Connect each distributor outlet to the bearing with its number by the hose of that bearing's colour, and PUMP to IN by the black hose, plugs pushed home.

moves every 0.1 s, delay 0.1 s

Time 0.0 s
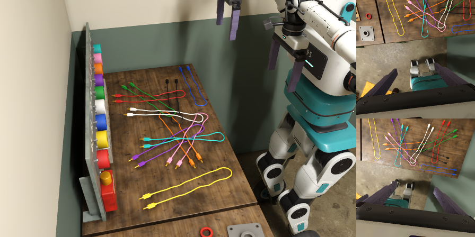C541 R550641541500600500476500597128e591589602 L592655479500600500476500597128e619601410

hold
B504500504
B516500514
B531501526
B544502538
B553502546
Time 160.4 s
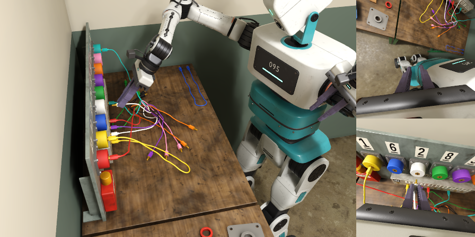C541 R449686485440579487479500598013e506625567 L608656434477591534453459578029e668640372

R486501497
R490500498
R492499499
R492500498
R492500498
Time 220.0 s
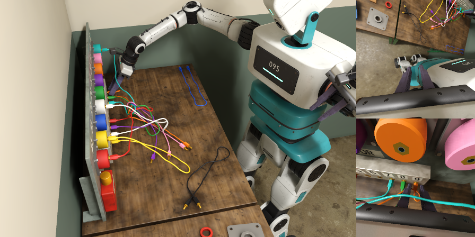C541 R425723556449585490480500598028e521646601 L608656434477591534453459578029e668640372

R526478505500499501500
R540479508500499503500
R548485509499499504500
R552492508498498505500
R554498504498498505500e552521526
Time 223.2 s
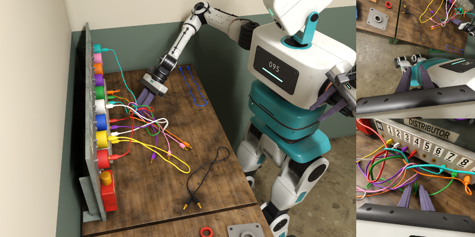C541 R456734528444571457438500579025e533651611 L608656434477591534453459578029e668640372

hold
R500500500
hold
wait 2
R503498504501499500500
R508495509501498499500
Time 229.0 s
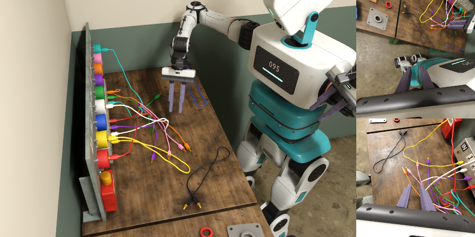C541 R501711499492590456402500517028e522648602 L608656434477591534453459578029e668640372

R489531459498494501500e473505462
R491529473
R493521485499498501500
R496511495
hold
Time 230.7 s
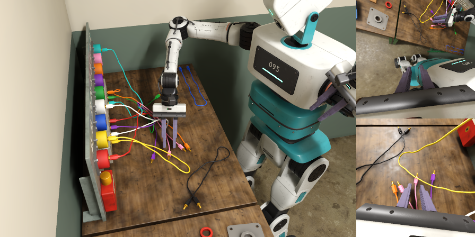C541 R494735474498589454400500503028e506654578 L608656434477591534453459578029e668640372

R499504485
R500502492
R500501497
hold
hold
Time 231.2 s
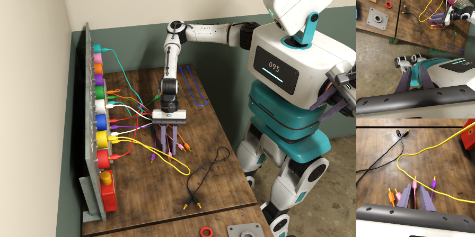C541 R494736468498588453400499503028e504656572 L608656434477591534453459578029e668640372

R500500500500500500472
hold
hold
hold
hold
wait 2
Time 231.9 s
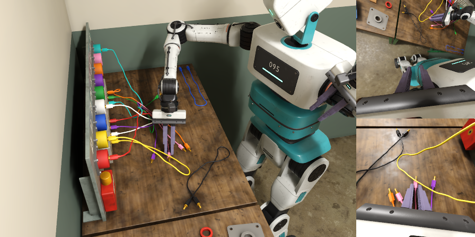C541 R494736468498589453400499503014e504656572 L608656434477591534453459578029e668640372

hold
R502497510
R504493520500501500500
R508481529500503500500
R513470534501505499500
R521465535504507499500e515481532
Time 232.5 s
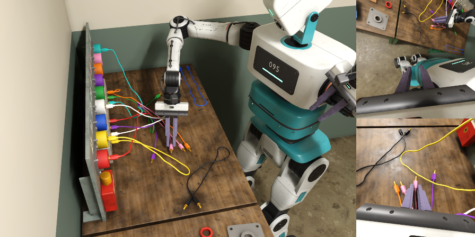C541 R498729480496589454400500507013e509652584 L608656434477591534453459578029e668640372

R528465533506508499500
R528467536507511499500
R524470541508514498500
R516474547508517497500
R507478551508520497500
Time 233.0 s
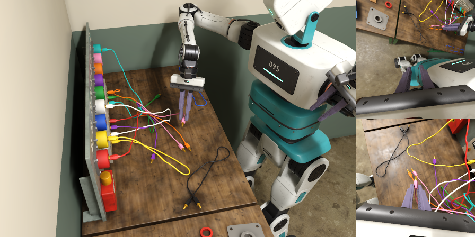C541 R510713498490593465404499527013e517646596 L608656434477591534453459578029e668640372

R495480552507524497500
R483481548505527497500
R471480539502529499500
R461479529500529501500
R453480519498528503500
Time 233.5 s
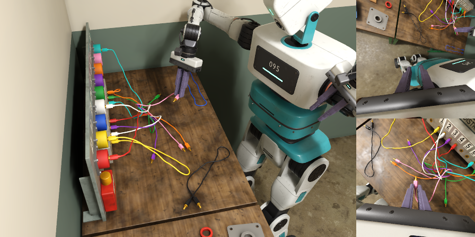C541 R502702522480596478427500568013e531646610 L608656434477591534453459578029e668640372

R447482512497527504500
R444486504497524505500
R443491496497520506500e481493483
R443495490498516507500e478491479
R443500486498514507500e477491476
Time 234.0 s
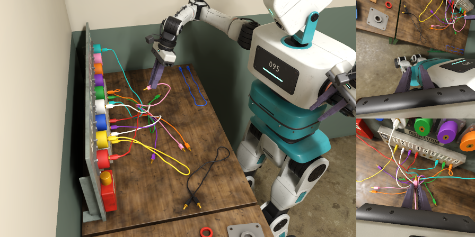C541 R473694526465592486463500593014e526644605 L608656434477591534453459578029e668640372

R446509484498511507500
R450519484499509506500
R461534487499506504500
R473545489
R482548493
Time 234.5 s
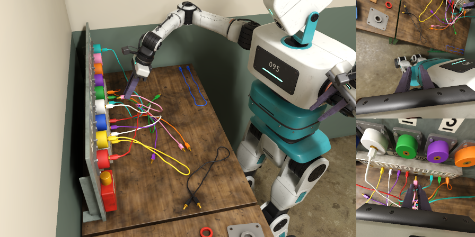C541 R448705518455589491480500598013e514643592 L608656434477591534453459578029e668640372

R488545495500499501500
R493534496
R496521497
R498510499
hold
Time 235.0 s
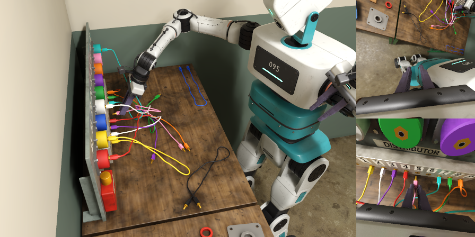C541 R443722516454589491479500598014e510649587 L608656434477591534453459578029e668640372

hold
hold
hold
R499501501500503501500e498497498
R498501501500506501500
R497501500500505501500
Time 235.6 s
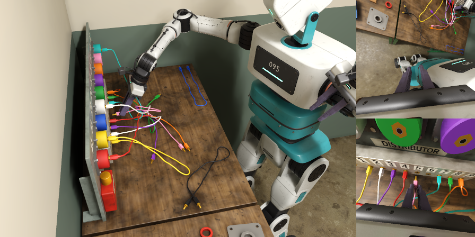C541 R442723517454588492482499598014e510649586 L608656434477591534453459578029e668640372

R495501500
R495501499
R495500499
R494500498
R492500498
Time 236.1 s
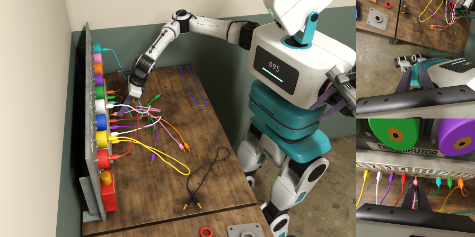C541 R440723516453588494485499599014e509649584 L608656434477591534453459578029e668640372

R491499498
R492499498
R493499499
hold
hold
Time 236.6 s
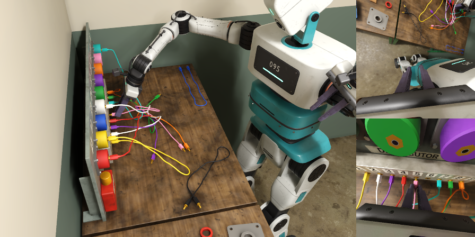C541 R438723515454589494485499599014e508649582 L608656434477591534453459578029e668640372

R488499499
R482498499
R480498498
R477496498
R475496498
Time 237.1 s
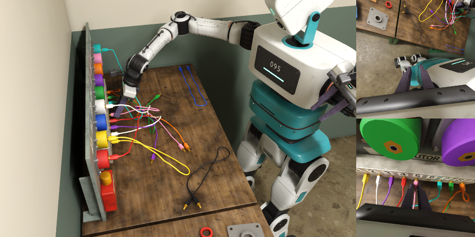C541 R437724515458590494485499599014e507649580 L609656434477591534453459578029e668640372

R476497498
hold
R482498499
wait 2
R488498501
R494499502
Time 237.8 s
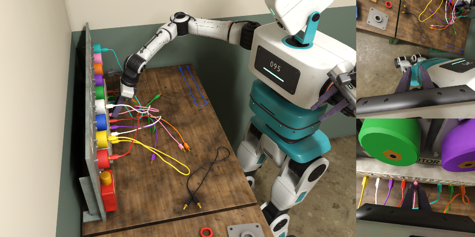C541 R435723515457590494484499599014e506649578 L609656434477591534453459578029e668640372

R498499502
R500499503499501503514
R501499502
hold
R501499502
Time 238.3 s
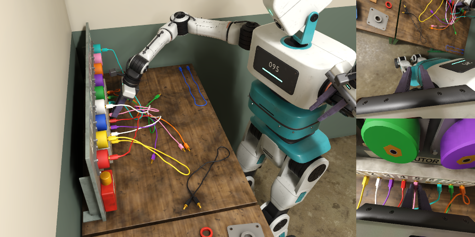C541 R435723515453588493484500599018e507650581 L608656434477591534453459578029e668640372

hold
hold
R504490501
R511478502e504490507
R520464504e508484514
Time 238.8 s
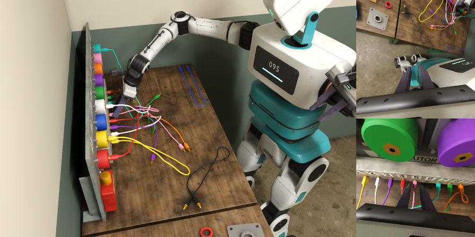C541 R436722516453588493485500599028e508649582 L608656434477591534453459578029e668640372

R528455507
R531451513500502499500
R531451520500504498500
R534463532501509497500
R536476542501514497500
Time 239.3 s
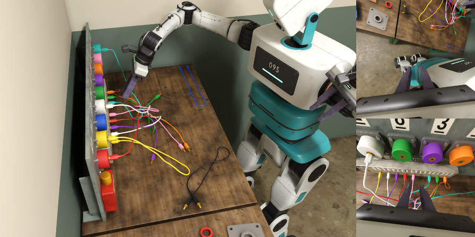C541 R450698521453588494488500599028e515642593 L608656434477591534453459578029e668641372

R537487550500517496500
R537494553500518496500
R536499555500520496500
R535502556500521496500
R533505556500522497500
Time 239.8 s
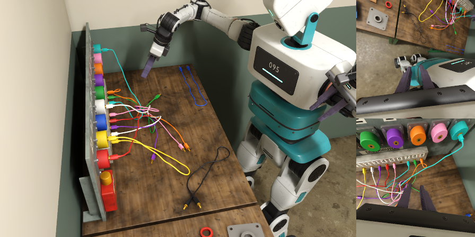C541 R469691547458590507518501598028e529645608 L608656434477591534453459578029e668641372

R532508557501522499500
R531511558501523500500
R529513558501524500500e544517518
R528515558502524501500
R526517557502524502500e547509512
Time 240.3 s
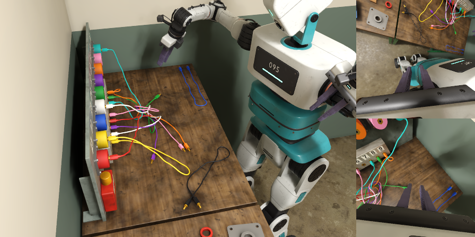C541 R486695578465591523557500582028e552653621 L608656434477591534453459578029e668640372

R525520557503525502500e544498509
R524522556504525502500e541490507
R523526554505525502500e534491504
R521530552505525502500e526495502
R518535547505523502500e515498500
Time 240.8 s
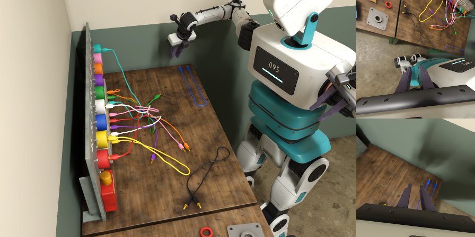C541 R500707608477588542588500548028e575653625 L608656434477591534453459578029e668641372

R515537541505521502500e507500500
R510531528504515501500e499501500
R506522516502509501500
R502511506501504500500
hold
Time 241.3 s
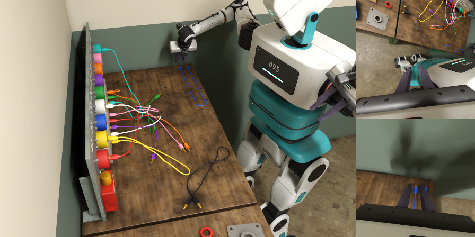C541 R507724627490584554599500517028e579653625 L608656434477591534453459578029e668641372

R500500499500500500500
hold
R500500500
hold
hold
R500506499500498500500
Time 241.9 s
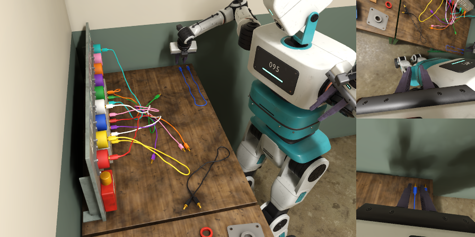C541 R507725627491584554599500516028e578653625 L608656434477591534453459578029e668640372

R501513498500496500500
R501520498500495500500
R501524499500496500500
R500520499
R500513499
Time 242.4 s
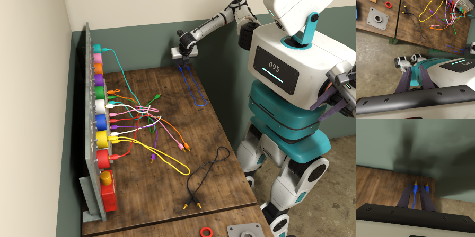C541 R508733626488583554598500522028e578652625 L608656434477591534453459578029e668640372

hold
hold
hold
R500500500500499500472
hold
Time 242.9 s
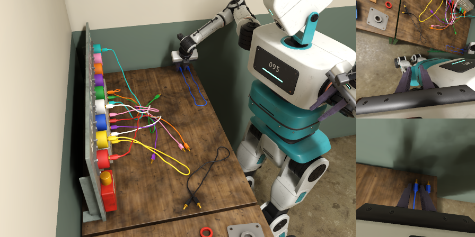C541 R508736626488584554597500522028e577652625 L608656434477591534453459578029e668640372

hold
hold
hold
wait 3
R500491499499500500500
R499480497498498500500e510503499
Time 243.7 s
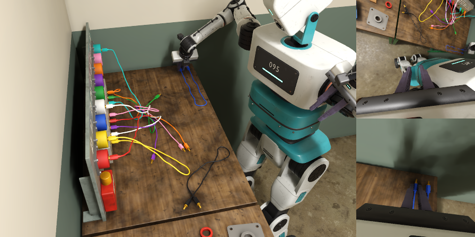C541 R508736626487584553597500523014e577652625 L608656434477591534453459578029e668640372

R496467490498494499500e512501500
R494458482497490499500e509499499
R492457473497486498500e504498500
R490460466497483498500e499500501
R487467459497481498500e489502501
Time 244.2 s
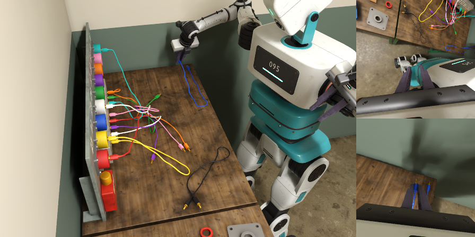C541 R505716617480587546592500540014e582652625 L608656434477591534453459578029e668640372

R485472455497480498500
R483477452497479498500
R483480451497479498500
R482482450498479498500
R482484450498479498500
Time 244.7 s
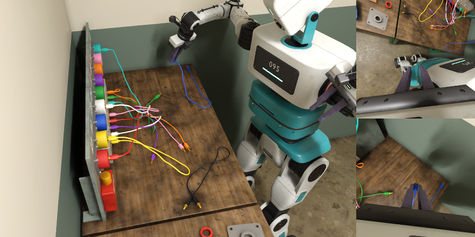C541 R495701589467590530567500574014e567651625 L608656434477591534453459578029e668640372

R481485450498479498500
R479486450499479498500
R477488451499479499500
R475489452499479500500
R472491453500479501500
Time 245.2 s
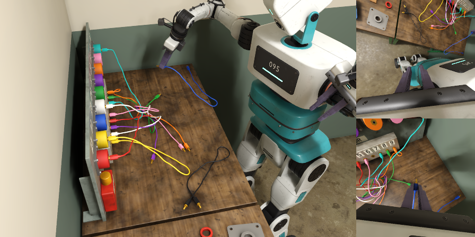C541 R485695565462591516537499593014e548649619 L608656434477591534453459578029e668640372

R469493454500480502500
R465496457500481504500
R461499461500481506500
R458504464500482507500
R457508467499483508500e484499485
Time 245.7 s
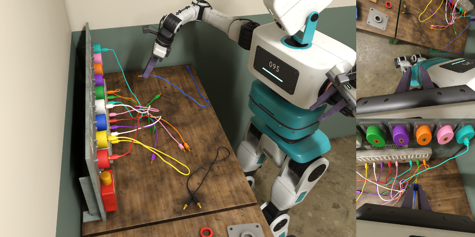C541 R466692541454589501501499600014e529647609 L608656434477591534453459578029e668640372

R458516470499485508500e487500487
R461524475499488507500e488503487
R468535483499493504500e489506489
R476544490499497502500
R483546495
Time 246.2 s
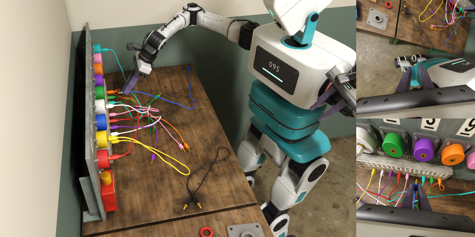C541 R445708527447584489479499598014e519649599 L608656434477591534453459578029e668640372

R488543498
R493532500
R496519500
R498508500
hold
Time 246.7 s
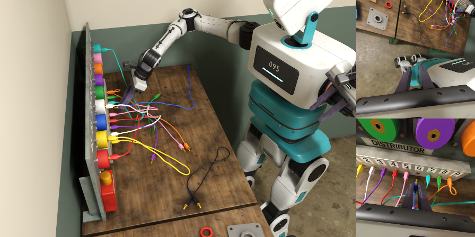C541 R441722526446583489479500598014e517653596 L608656434477591534453459578029e668640372

hold
hold
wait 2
R492501500
R484502499
R485502498
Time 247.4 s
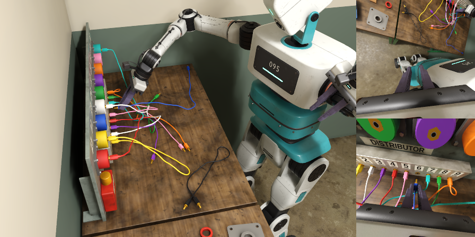C541 R440723527446584489479499598014e517653596 L608656434477591534453459578029e668640372

R490500497
R492499498
R492499498
R491500498
R489500498
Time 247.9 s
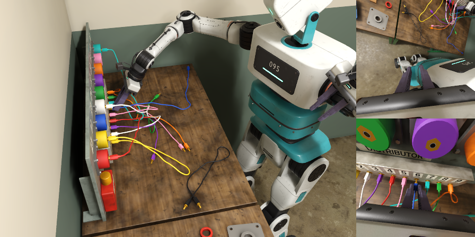C541 R434723526447584489479500598014e514653592 L608656434477591534453459578029e668640372

R491500499
hold
hold
hold
R489500498
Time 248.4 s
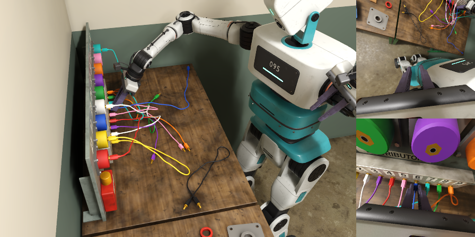C541 R433723525447584489479500598014e513653591 L608656434477591534453459578029e668640372

R483499497
R478498496e493498489
R475497495
R473497495
R475497496
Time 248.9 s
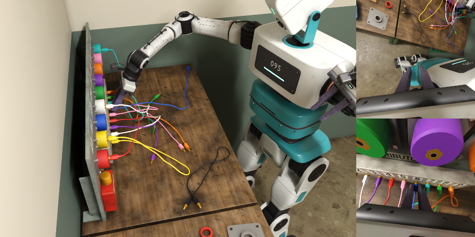C541 R431723525451587490479499598015e511653588 L609656434477591534453459578029e669640372

hold
hold
hold
R488497498
R494497499
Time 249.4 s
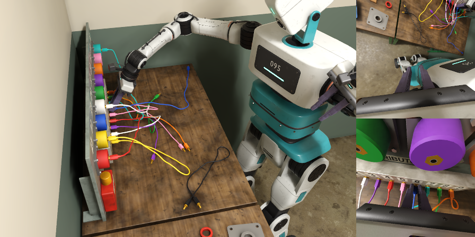C541 R430723524450586490479499598014e511653587 L609656434477591534453459578029e669640372

R498498500
R500498500499500504510
R501498500499500503507
hold
hold
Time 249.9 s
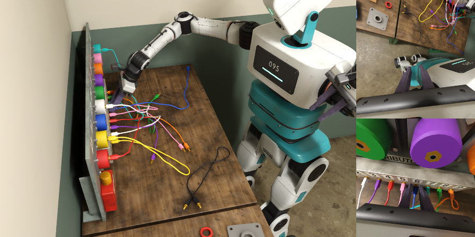C541 R430723524446584489479500598024e512653589 L608656434477591534453459578029e668640372

R501501501
R505502502
R510502503
R515502503500500501500
R516503503500500502500
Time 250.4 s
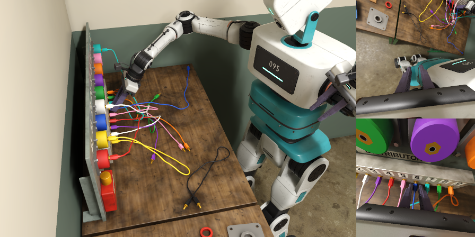C541 R433723525445583489479500598021e514653592 L608656434477591534453459578029e668640372

R514503504
R511503503499500501500
R507502501
hold
hold
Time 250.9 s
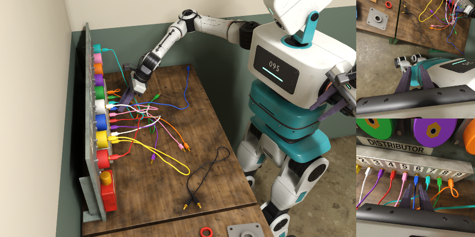C541 R439725526443581488479500598021e517654596 L608656434477591534453459578029e668640372

R500500500501500500488
hold
hold
hold
hold
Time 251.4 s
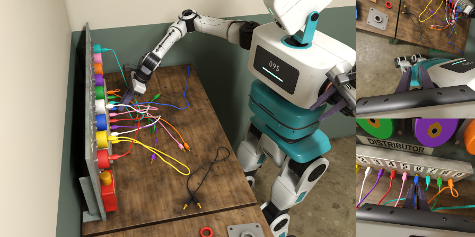C541 R439725527443582489479499598008e517654596 L608656434477591534453459578029e668640372

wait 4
R493500499
R487500498499500501500
R486499497499500503500
R483498497499500504500
R480497497499500504497
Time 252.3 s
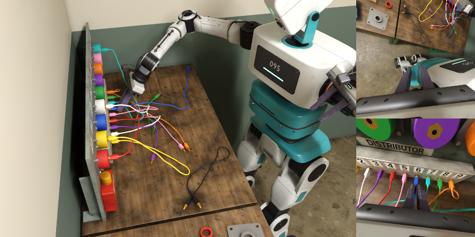C541 R437725526443582488479499598009e516654595 L609656434477591534453459578029e668640372

R478497496499500505500
R478495496
R477494496498500505509
R477494498
R476495499
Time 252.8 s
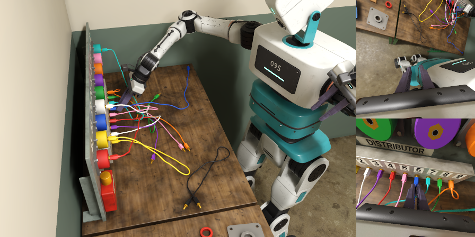C541 R437725526444582489479499598007e516654594 L609656434477591534453459578029e668640372

hold
R480498500
hold
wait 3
R487499500500501503500
R493500499500501501500
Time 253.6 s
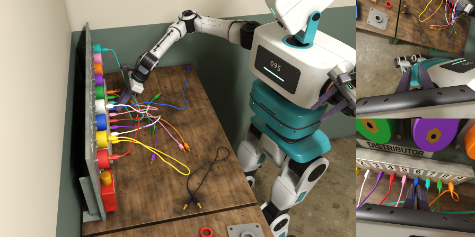C541 R436724526443581487478500598008e516654594 L609656434477591534453459578029e668640372

R498501500500501500500
R500501500500500500520
R500501500
R500501500
hold
